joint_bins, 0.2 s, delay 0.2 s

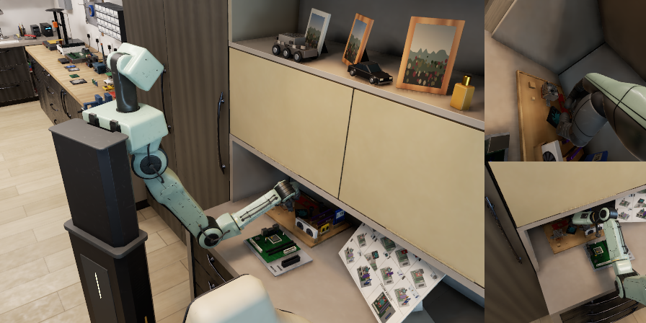R joints 33 22 93 38 -75 -63, 688 -233 108, 36 -11 -93, 84 48 27, 3, tips 23 40 129, 24 72 131, 8 53 90, -13 49 80. Torso joints 581. Base. Camera -702 -895 1148, 73 49 -47, 56 -83 1

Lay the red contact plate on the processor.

128 128 128 128 128 128 8 128 128 128 128 128 128 128 128 128 128 128 128 115 128 128 128
